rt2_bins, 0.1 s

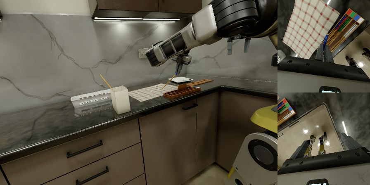R 420 -235 1097, 0 0 -100, 0 -100 0, 110. L 540 109 1008, 39 9 -92, -72 -60 -36, 6. Camera -257 542 1139, 95 -18 -27, -21 -97 -11

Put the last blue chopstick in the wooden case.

0 128 128 128 128 128 128 0 131 110 117 136 142 114 255
